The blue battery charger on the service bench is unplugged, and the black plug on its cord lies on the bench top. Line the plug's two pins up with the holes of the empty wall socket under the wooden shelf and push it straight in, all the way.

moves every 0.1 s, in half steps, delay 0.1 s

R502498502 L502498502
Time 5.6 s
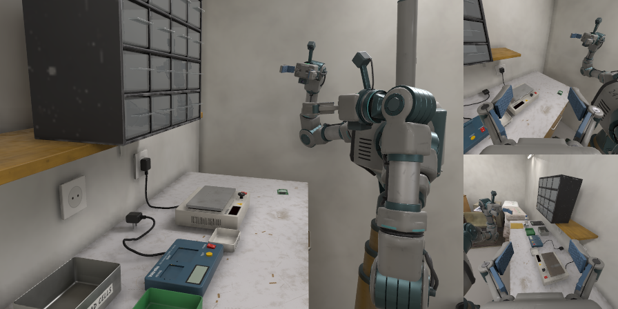C512 R554494557447507416416483551096e595561637 L552515449456507589589491545096e578590389

L493498511499502496500
L481496525499508490500
L469496541498514486500
L463496554498518484500
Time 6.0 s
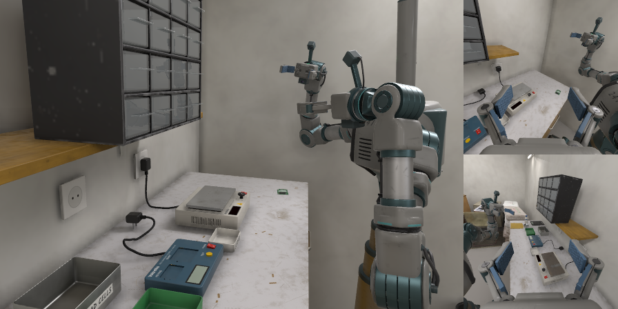C512 R554494557447507416416483552096e595561637 L547515455462511592591485539096e577586386

L458496564497522480500
L452498573499524478500
L444504576500522474500
L440510575500514470500
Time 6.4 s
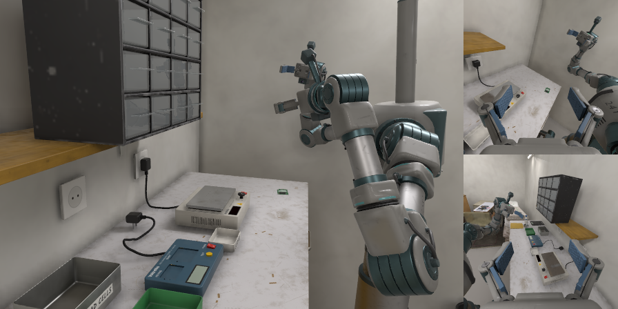C512 R554494557447507416416483552096e595561637 L536517470481517597592469523096e572572380

L439516569500504468500e470428486
L444524560498496468500e467444498
L453532553494490469500e465460509
L462538550488486469500e458476518
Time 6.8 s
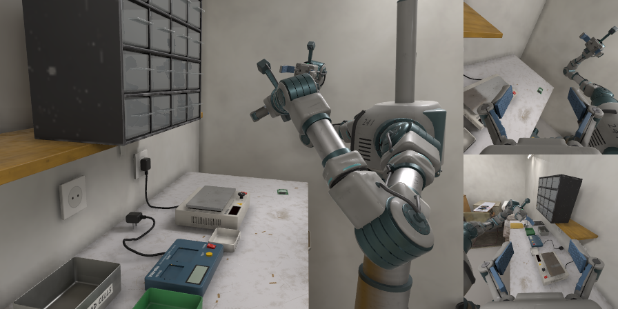C512 R554494557447507416416483552096e595561637 L523523484486525596582448525096e565559380

L468544547484484472500
L472548546480484474500
R504496499 L472554544479482477500
L471560540475480481500
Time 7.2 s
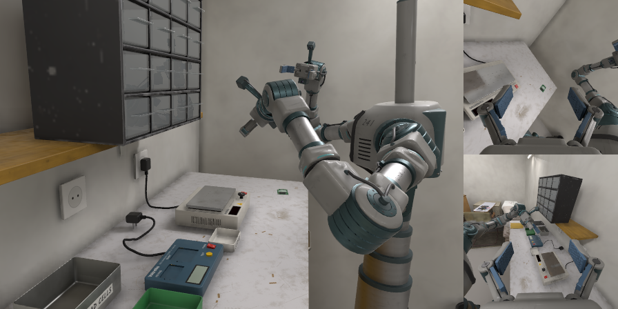C512 R554494557447507416416483552096e595561637 L516535494482541590566437542096e554557386

L468562535474478485500
L466562531474476487500
L461564526473476492500
L456566520473474494500
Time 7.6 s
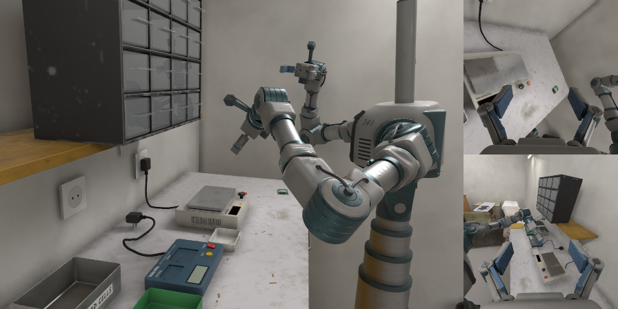C512 R554494557447507416416483552096e595560637 L508550501474559576551442563096e545557395

L450568515473474498500
L447568507472474502500
L441570500472474504500
L434570493475474506500
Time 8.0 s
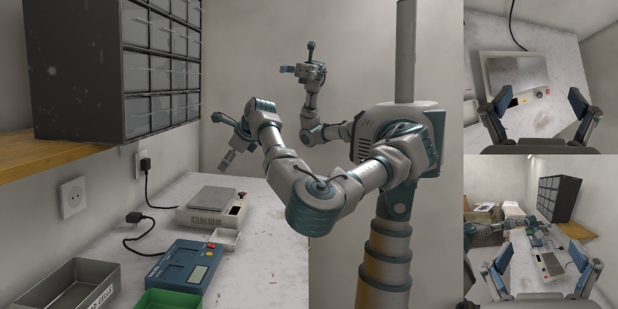C512 R554494557447507416416483552096e595560637 L495566503462573557537456582096e539559404

L429568484475476508500
L424564476477478509500
L419556471480482513500
L417548467484484514500
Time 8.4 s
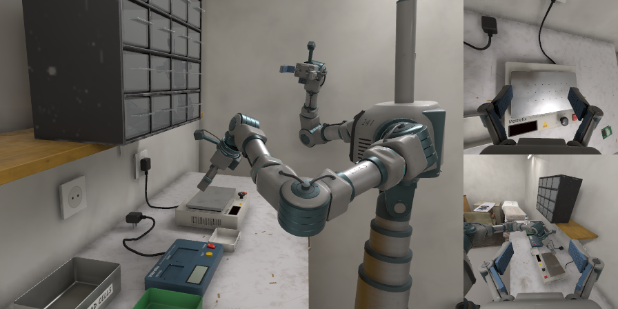C512 R554494557447507416416483552096e595560637 L478581498450578537526473593096e536562409

L414536461486486516500
L410524460488488518500
L406512461490490516500
L404502461492490515500
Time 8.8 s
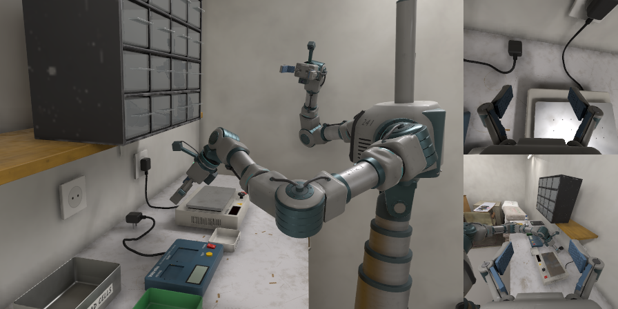C512 R554494557447507416416483552096e595560637 L458588490439575524520485597096e535563412

L412500466489492510500
L424504474484492504500
L443506486484492498500
L467508494485496494500
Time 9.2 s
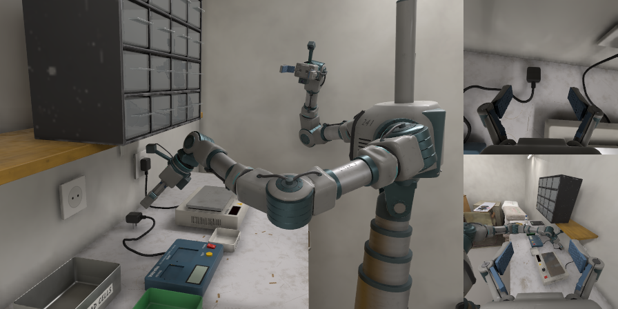C512 R554494557447507416416483552096e595560637 L441590484436576513515495599096e531561421

L488504498491498495500
L498498498496498499500
L502496500
hold
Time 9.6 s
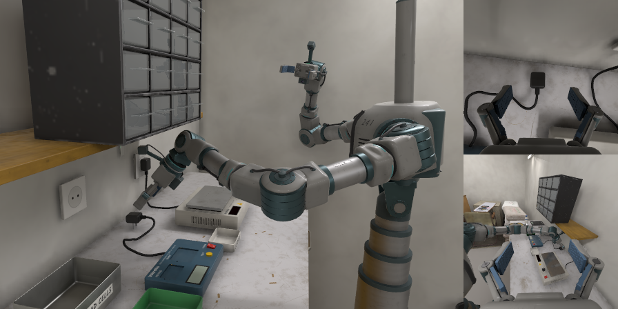C512 R554494557447507416416483552096e595560637 L439591484438578509514500599096e529560424

hold
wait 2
L504494499
hold
hold
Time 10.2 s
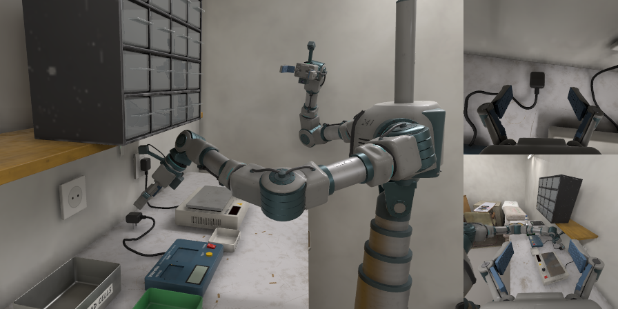C512 R554494557447507416416483552096e595560637 L439590484438578509514500599096e529560424

hold
L497506496500500498490
L491518495500500498480
L487526496499500496500
L487528496499500494486
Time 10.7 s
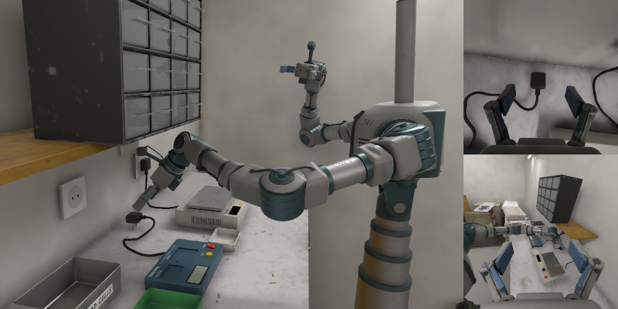C512 R554494557447507416416483552096e595560637 L438594484439579509514500599075e529561426

L488526498499500496500
L490522497499500496487
L494516497499500496500
L496510499500500498500
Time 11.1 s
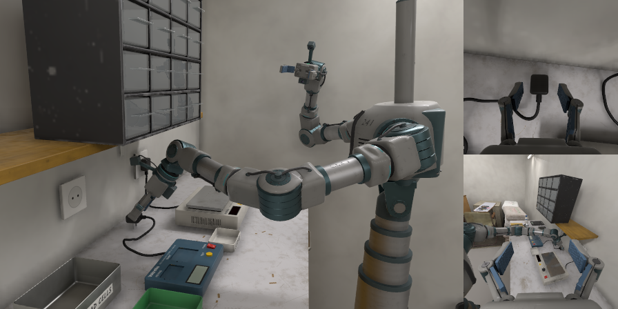C512 R554494557447507416416483552096e595560637 L435600483442581508514500599055e528562429

hold
L502498498500500500500
L502496498500500500460
L502496498500500500460
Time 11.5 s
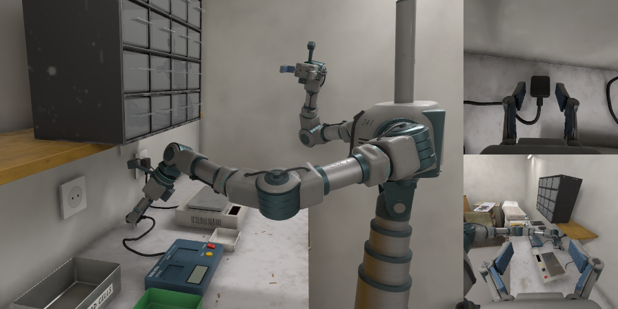C512 R554494557447507416416483552096e595560637 L434601483443582508514500599053e528562430

L502496500500500500460
L502498500500500500464
hold
hold
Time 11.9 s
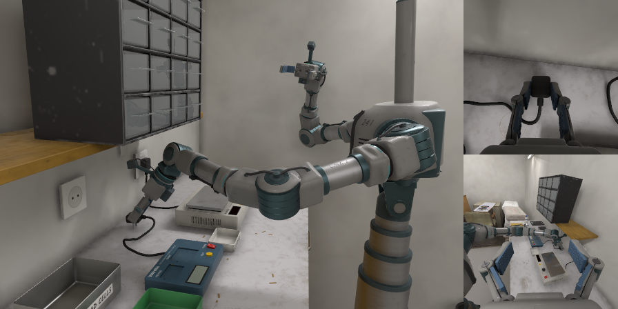C512 R554494557447507416416483552096e595560637 L434601483443582508514500599035e528562430

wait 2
L508494501500506500500
L517490504500512500500
L527486508502522502500
L538488513502530502500
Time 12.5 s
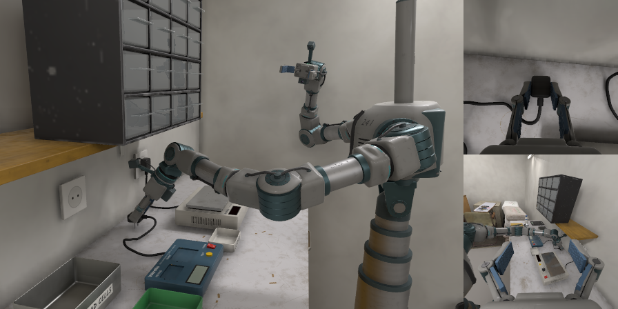C512 R554494557447507415416483551096e595560637 L436600484444582511520500598035e529563426

L540492515500532502500
L538498513500532502500
R502498500 L530502510502524502500
L519504505502516500500
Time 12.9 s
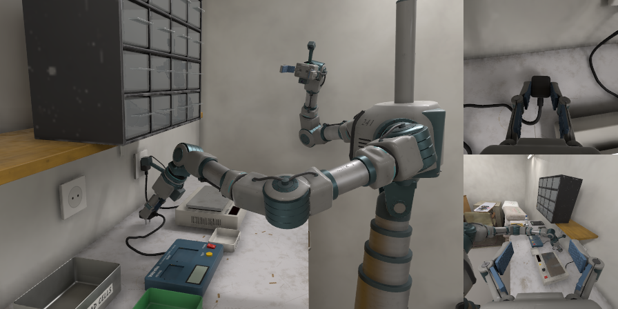C512 R554494557447507415416483551096e595561637 L444600487446581525542500591035e532564419

L510504503
L504502501500502500513
hold
hold
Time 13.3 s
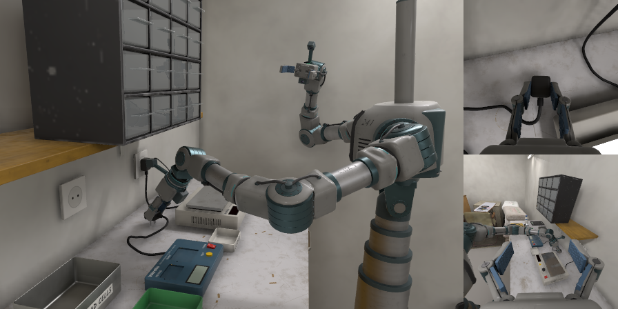C512 R554494557447507416416483551096e595561637 L446601488448581528547500588041e533565419

L502496498
L502494498500500500510
L506490497
L511484494500500500509
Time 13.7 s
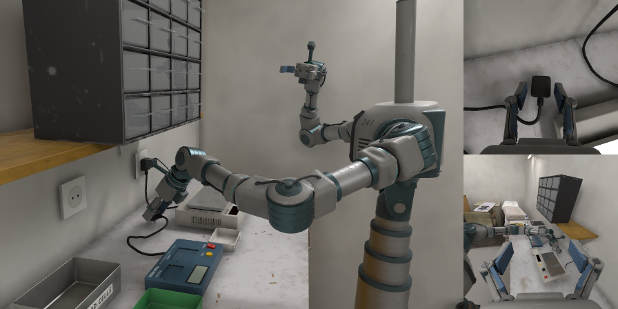C512 R554494557447507416416483551096e595561637 L446601488448581528547500588058e533564418

L515476492
L517474492
L515478492e501486490
L511482494
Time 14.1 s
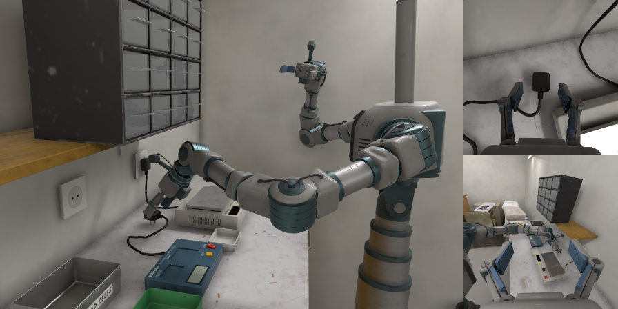C512 R554494557447507415416483551096e595561637 L449597486448581527547500589065e533562415

L508488497
hold
hold
L498502502497500494500
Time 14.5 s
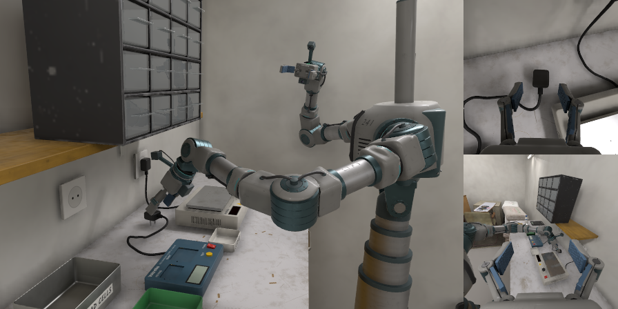C512 R554494557447507416416483551096e595561637 L450595486448581528547500588065e534561414

L495508505492500487497
L491512505489500481500
L491514507489502479495
L491512509489502477500
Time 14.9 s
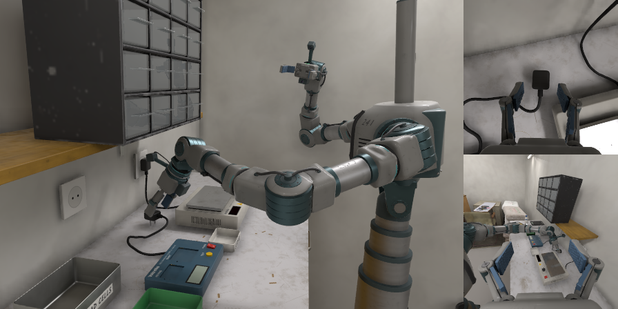C512 R554494557447507416416483552096e595561637 L448598486457587523547500588060e529559422

L491510509487500478497
L493508507487500480500
L495506505490500483500
L496502503494500487497
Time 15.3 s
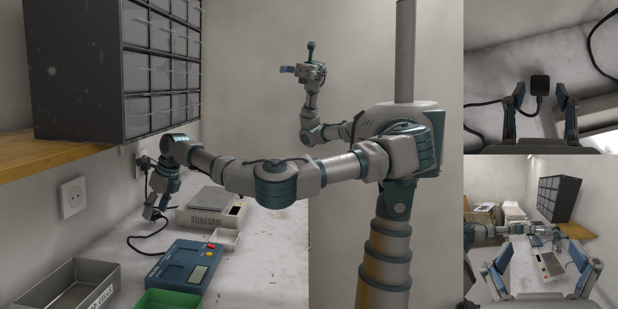C512 R554494557447507416416483552096e595560637 L445601488473595514547500588056e525555435

L498500502495500491500
hold
hold
hold
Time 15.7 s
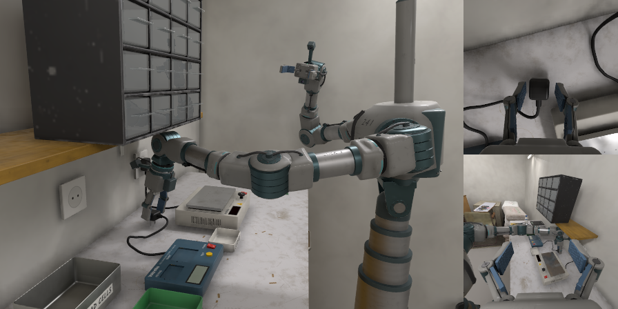C512 R554494557447507416416483552096e595560637 L444602489478597511547500588053e524554440

L502498498500500500460
L502498498500500500460
L502496500500500500460
L502496500500500500490
